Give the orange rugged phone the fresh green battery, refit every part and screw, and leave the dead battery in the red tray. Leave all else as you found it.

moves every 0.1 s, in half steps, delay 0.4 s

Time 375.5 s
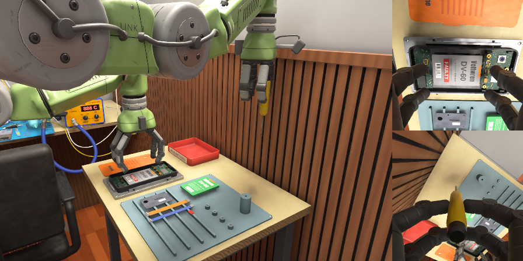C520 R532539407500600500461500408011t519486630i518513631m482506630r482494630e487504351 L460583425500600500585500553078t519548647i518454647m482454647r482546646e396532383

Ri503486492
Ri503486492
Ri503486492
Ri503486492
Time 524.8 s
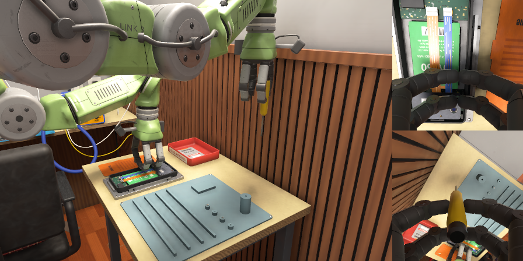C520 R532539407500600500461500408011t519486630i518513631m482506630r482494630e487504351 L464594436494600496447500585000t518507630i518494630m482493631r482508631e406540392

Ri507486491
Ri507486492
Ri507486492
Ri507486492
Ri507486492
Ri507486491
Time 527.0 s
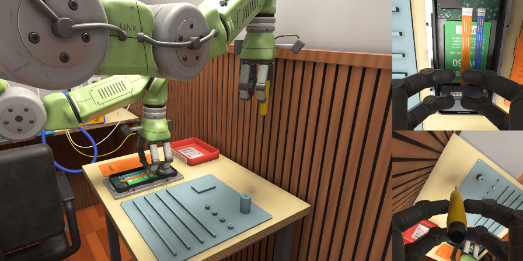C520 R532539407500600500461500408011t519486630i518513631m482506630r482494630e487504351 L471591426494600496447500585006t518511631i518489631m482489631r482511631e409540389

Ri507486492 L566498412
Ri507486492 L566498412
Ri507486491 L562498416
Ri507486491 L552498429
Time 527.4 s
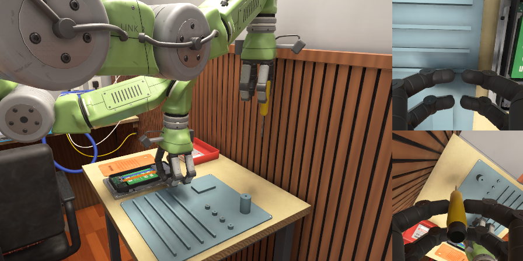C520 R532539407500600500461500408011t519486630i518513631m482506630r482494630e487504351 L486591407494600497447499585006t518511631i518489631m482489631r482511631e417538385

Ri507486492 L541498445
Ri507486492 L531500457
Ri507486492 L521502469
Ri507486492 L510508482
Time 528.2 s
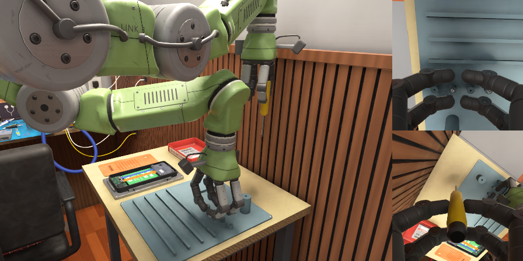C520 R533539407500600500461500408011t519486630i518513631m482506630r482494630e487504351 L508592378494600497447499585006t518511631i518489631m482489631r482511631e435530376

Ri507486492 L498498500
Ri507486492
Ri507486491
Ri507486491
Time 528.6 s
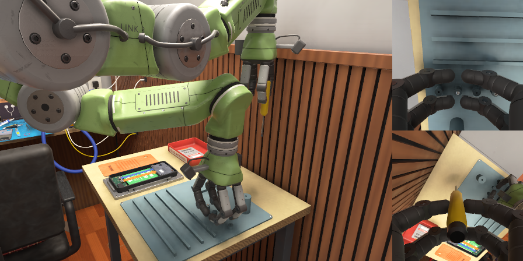C520 R532539407500600500461500408011t519486630i518513631m482506630r482494630e487504351 L509593377494600496447500585006t518511631i518489631m482489631r482511631e435530376

Ri507486492
Ri507486492
Ri507486492
Ri507486492 L496498502
Ri507486491
Ri507486491
Ri507486492
Ri507486492
Ri507486492 L498500500
Ri507486492 L498506500
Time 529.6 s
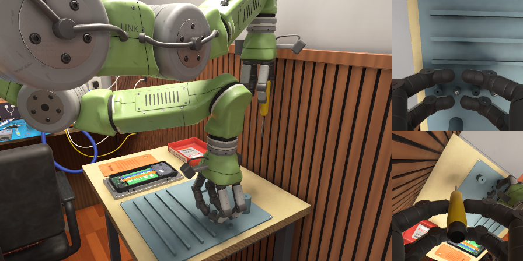C520 R532539407500600500461500408011t519486630i518513631m482506630r482494630e487504351 L509593378494600496447500585006t518511631i518489631m482489631r482511631e435530376

Ri507486491 L498514500
Ri507486491 L498516500
Ri507486492 L498512500
Ri507486492
Ri507486492
Ri507486492 L496498498
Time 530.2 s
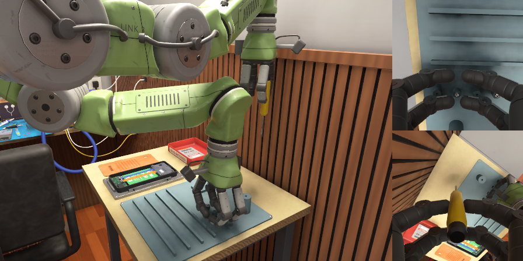C520 R532539407500600500461500408011t519486630i518513631m482506630r482494630e487504351 L509596378494600496447500585006t518511631i518489631m482489631r482511631e435530376

Ri507486492
Ri507486491 Lt500497500i500502500m500502500r500498500
Ri507486491 Lt500495500i500505500m500505500r500495500
Ri507486492 Lt500495500i500505500r500495500
Ri507486492 Lt500495500i500505500m500505500r500499500
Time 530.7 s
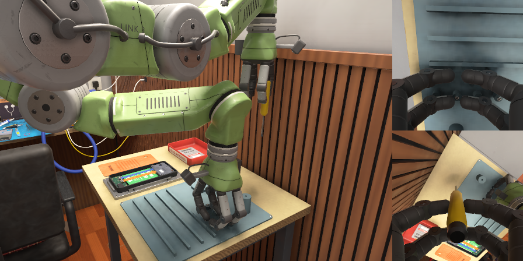C520 R532539407500600500461500408011t519486630i518513631m482506630r482494630e487504351 L509597378494600496447500585006t518511631i518489631m482489631r482511631e435530376

Ri507486492 Lt500499498i500502498m500502498r500498498
Ri507486492 L498500500i500503498m500503498r500497498
Ri507486491
Ri507486491 Lt500499499
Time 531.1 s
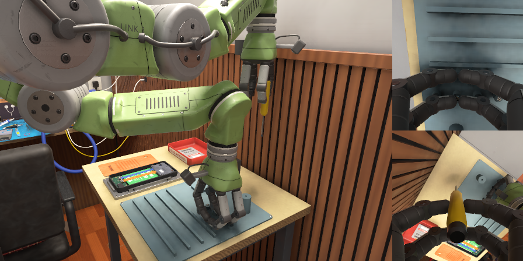C520 R532539407500600500461500408011t519486630i518513631m482506630r482494630e487504351 L509597377494600496447500585000t518507631i518492631m482492631r482508631e435530376

Ri507486492
Ri507486492
Ri507486492 L498494500
Ri507486492 L498488500
Ri507486491 L496478500
Ri507486491 L494468506
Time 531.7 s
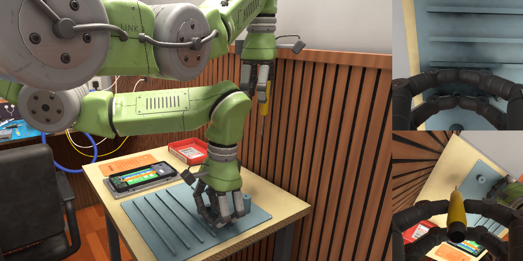C520 R532539407500600500461500408011t519486630i518513631m482506630r482494630e487504351 L509597377494600496447500585000t518507630i518494630m482493631r482508631e435530376

Ri507486492 L477470533
Ri507486492 L460480563
Ri507486492 L446492583
Ri507486492 L442496591
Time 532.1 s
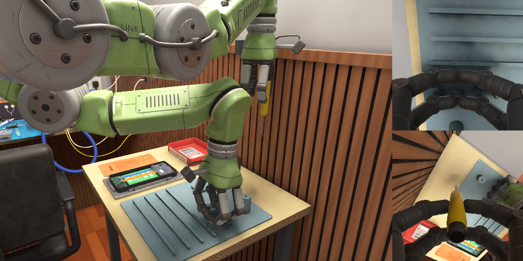C520 R533539407500600500461500408011t519486630i518513631m482506630r482494630e487504351 L509594377494600496447500585000t518507630i518494630m482493631r482508631e435530376

Ri507486491 L442498593
Ri507486491 L444498593
Ri507486492 L444498591
Ri507486492 L444498591
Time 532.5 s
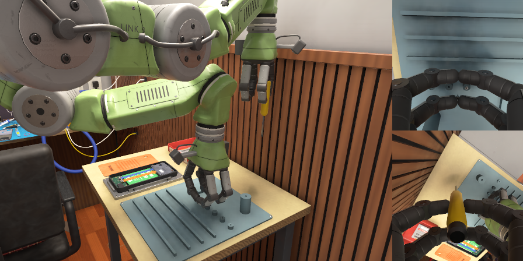C520 R533539407500600500461500408011t519486630i518513631m482506630r482494630e487504351 L502590389495600496447500585000t518507630i518494630m482493631r482508631e429533380

Ri507486492 L442498589
Ri507486492 L444498589
Ri507486492 L452498575
Ri507486491 L462500559
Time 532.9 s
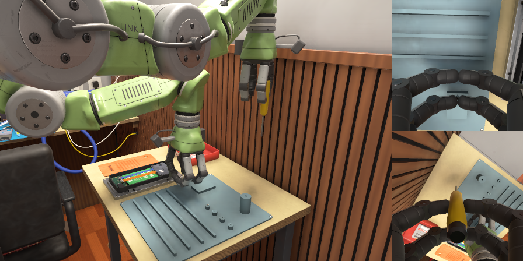C520 R532539407500600500461500408011t519486630i518513631m482506630r482494630e487504351 L490590409495600496447501585000t518507630i518494630m482493631r482508631e420536387

Ri507486491 L471502545
Ri507486492 L475504537
Ri507486492 L485506522
Ri507486492 L494512508
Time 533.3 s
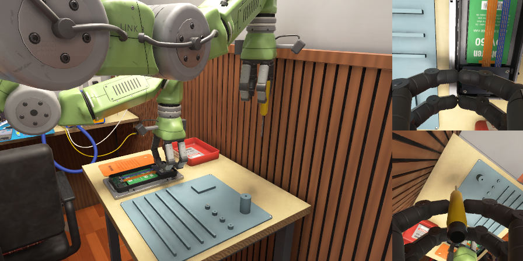C520 R532539407500600500461500408011t519486630i518513631m482506630r482494630e487504351 L478590428495600496447501585000t518507630i518494630m482493631r482508631e414537393

Ri507486492
Ri507486491 L498502500
Ri507486491
Ri507486492
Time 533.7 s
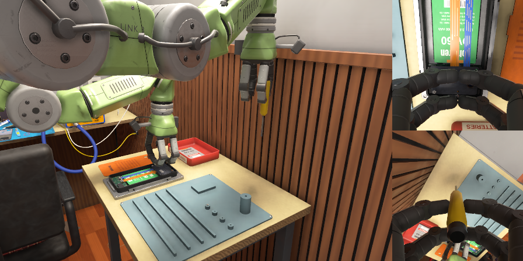C520 R532539407500600500461500408011t519486630i518513631m482506630r482494630e487504351 L474591435494600496447501585000t518507630i518494630m482493631r482508631e413537395

Ri507486492
Ri507486492
Ri507486492
Ri507486491
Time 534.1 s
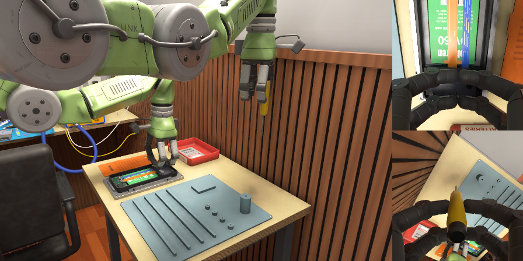C520 R532539407500600500461500408011t519486630i518513631m482506630r482494630e487504351 L474592436494600496447500585000t518507630i518494630m482493631r482508631e413537395

Ri507486491
Ri507486492
Ri507486492
Ri507486492
Ri507486492
Ri507486491 L500498496
Ri507486491
Ri507486492
Ri507486492
Ri507486492
Ri507486492 L498500498
Ri507486491 L498504498
Ri507486491 L498504498
Ri507486492
Ri507486492 L498500498
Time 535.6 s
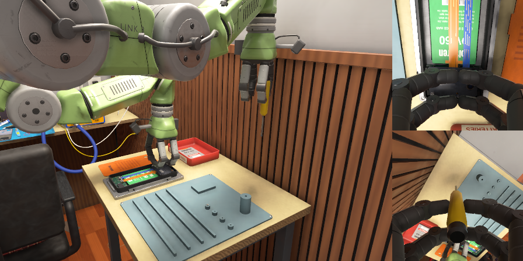C520 R532539407500600500461500408011t519486630i518513631m482506630r482494630e487504351 L474592435494600496447500585000t518507630i518494630m482493631r482508631e413537395

Ri507486492
Ri507486492
Ri507486492 L500500498
Ri507486491
Ri507486491 L500500500
Ri507486492
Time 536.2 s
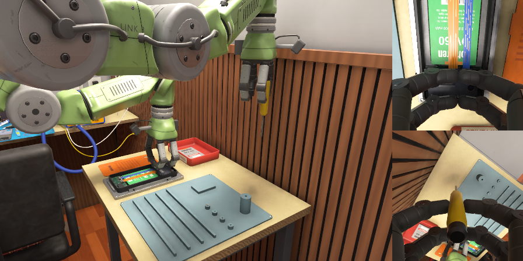C520 R532539407500600500461500408011t519486630i518513631m482506630r482494630e487504351 L474593435494600496447500585000t518507630i518494630m482493631r482508631e413538395

Ri507486492 L498500498
Ri507486492 L498500498
Ri507486492 L498500498
Ri507486491
Ri507486491
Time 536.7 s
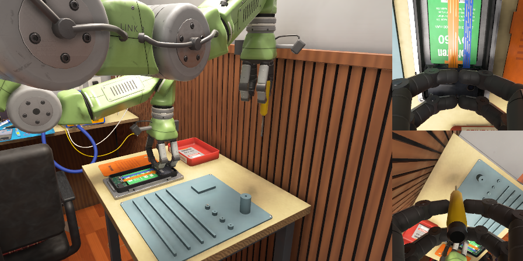C520 R532539407500600500461500408011t519486630i518513631m482506630r482494630e487504351 L474594436494600496447500585000t518507630i518494630m482493631r482508631e413538395

Ri507486492
Ri507486492
Ri507486492
Ri507486492
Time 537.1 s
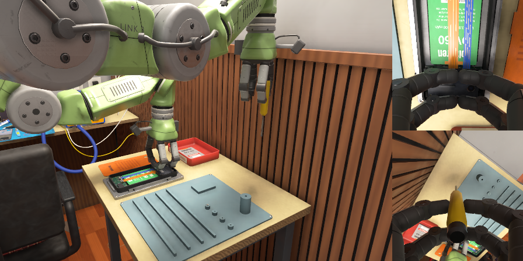C520 R532539407500600500461500408011t519486630i518513631m482506630r482494630e487504351 L474594435494600496447500585000t518507630i518494630m482493631r482508631e413538395

Ri507486491
Ri507486491
Ri507486492 L498500498
Ri507486492
Ri507486492
Ri507486492
Ri507486491
Ri507486491
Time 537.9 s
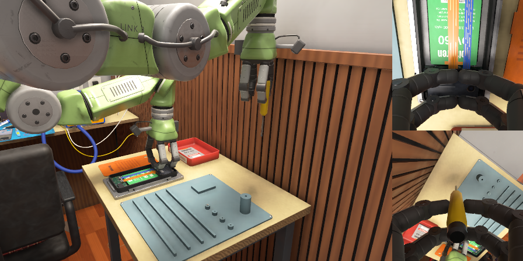C520 R532539407500600500461500408011t519486630i518513631m482506630r482494630e487504351 L474594435494600496447500585000t518507630i518494630m482493631r482508631e413538395

Ri507486492
Ri507486492
Ri507486492
Ri507486492
Ri507486491 L500500500
Ri507486491
Ri507486492 L498500498
Ri507486492 L498500498
Ri507486492
Ri507486492
Ri507486492
Ri507486491
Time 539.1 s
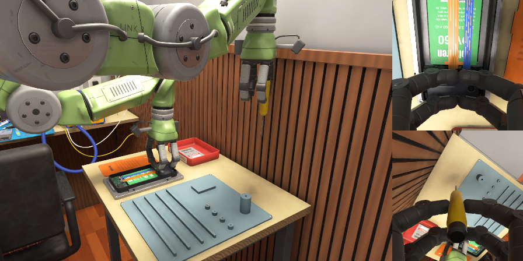C520 R532539407500600500461500408011t519486630i518513631m482506630r482494630e487504351 L474594435494600496447500585000t518507630i518494630m482493631r482508631e413538395

Ri507486491
Ri507486492
Ri507486492
Ri507486492 Li500501499
Ri507486492 Lt500501500i500499500m500500499r500499499
Ri507486491 Lt500503501i500496501m500498500r500502500
Ri507486491 Lt500504501i500496501m500497500r500503500
Ri507486492 Lm500497500
Ri507486492 Li500498500m500497500
Ri507486492 L500492498
Ri507486492 L502480494m500499500
Ri507486491 L511476476
Ri507486491 L527484449
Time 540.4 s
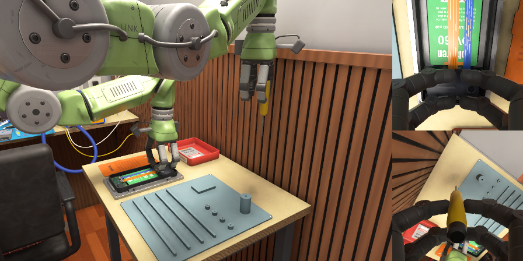C520 R532539407500600500461500408011t519486630i518513631m482506630r482494630e487504351 L474594435494600496447500585004t518511631i518490631m482490630r482510630e413538395

Ri507486492 L544494425
Ri507486492 L550498413
Ri507486492 L550500411
Ri507486492 L550500411
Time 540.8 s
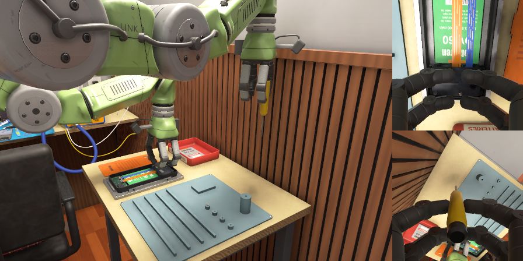C520 R532539407500600500461500408011t519486630i518513631m482506630r482494630e487504351 L475592434494600496447500585006t518511631i518489631m482489630r482511631e414537394

Ri507486491 L550500411
Ri507486491 L548498413
Ri507486492 L544498421
Ri507486492 L536498437
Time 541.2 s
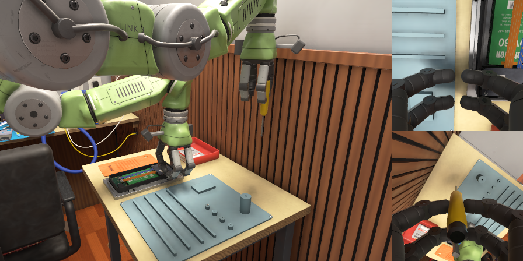C520 R532539407500600500461500408011t519486630i518513631m482506630r482494630e487504351 L486591414494600497447499585006t518511631i518489631m482489630r482511631e419537387

Ri507486492 L525500451
Ri507486492 L521500461
Ri507486491 L515504470
Ri507486491 L506508484
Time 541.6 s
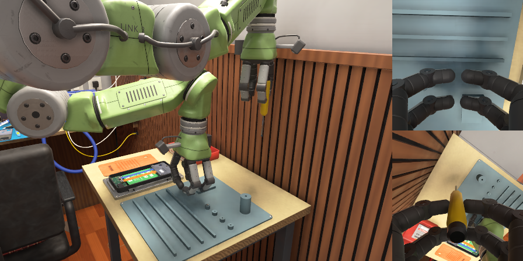C520 R532539407500600500461500408011t519486630i518513631m482506630r482494630e487504351 L496591399494600497447499585006t518511631i518489631m482489630r482511631e424535383

Ri507486492 L500510494
Ri507486492
Ri507486492
Ri507486492 L498498500
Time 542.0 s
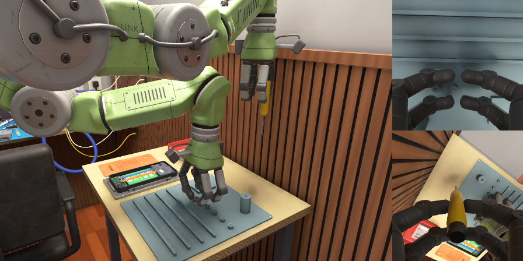C520 R532539407500600500461500408011t519486630i518513631m482506630r482494630e487504351 L501592390494600497447500585006t518511631i518489631m482489630r482511631e428534381

Ri507486492
Ri507486491
Ri507486491
Ri507486492
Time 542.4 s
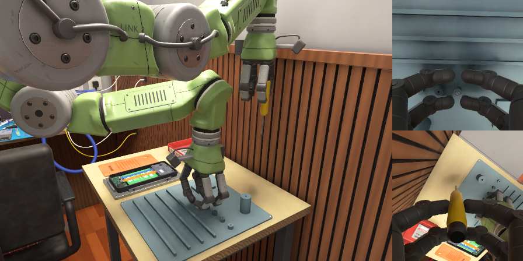C520 R532539407500600500461500408011t519486630i518513631m482506630r482494630e487504351 L501593389494600496447500585006t518511631i518489631m482489630r482511631e428534380

Ri507486492
Ri507486492 L498502500
Ri507486492 L498510500
Ri507486491 L498516500
Ri507486491 L498514500
Ri507486492 L498508500
Ri507486492
Ri507486492
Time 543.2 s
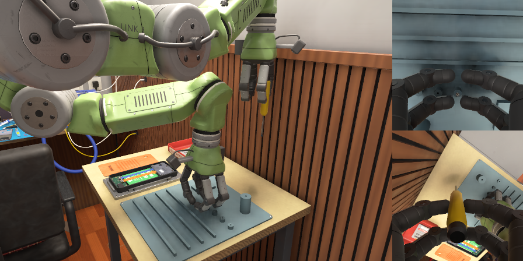C520 R532539407500600500461500408011t519486630i518513631m482506630r482494630e487504351 L501595389494600496447500585006t518511631i518489631m482489630r482511631e428534380

Ri507486492
Ri507486491
Ri507486491 Lt500495500i500505500m500505500r500495500
Ri507486492
Ri507486492 Lt500495500i500505500r500495500
Ri507486492 Lt500500499i500501500m500501500r500499500
Ri507486492 Lt500499498i500504497m500503498r500497498
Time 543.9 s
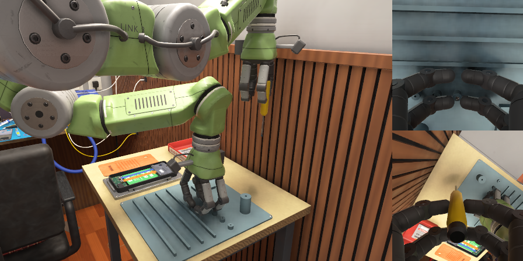C520 R532539407500600500461500408011t519486630i518513631m482506630r482494630e487504351 L501597389494600496447500585006t518511631i518489631m482489630r482511631e428534380

Ri507486491 Li500503497
Ri507486491 Lt500497498i500505497m500505497r500495497
Ri507486492 Lt500499499i500502499m500503498r500497498
Ri507486492
Ri507486492
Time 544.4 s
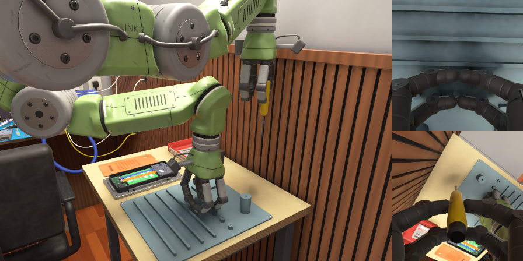C520 R532539407500600500461500408011t519486630i518513631m482506630r482494630e487504351 L501597389494600496447500585000t518507630i518494630m482492631r482508631e428534380

Ri507486492 L498496500
Ri507486491 L498492500
Ri507486491 L498484500
Ri507486492 L496472500
Ri507486492 L484468514
Ri507486492 L459474543
Ri507486492 L438486566
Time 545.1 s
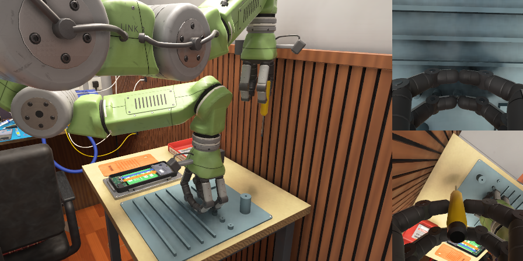C520 R532539407500600500461500408011t519486630i518513631m482506630r482494630e487504351 L501596389494600496447500585000t518507630i518494630m482492630r482508631e428534380

Ri507486491 L428494578
Ri507486491 L426496582
Ri507486492 L428498580
Ri507486492 L434498572
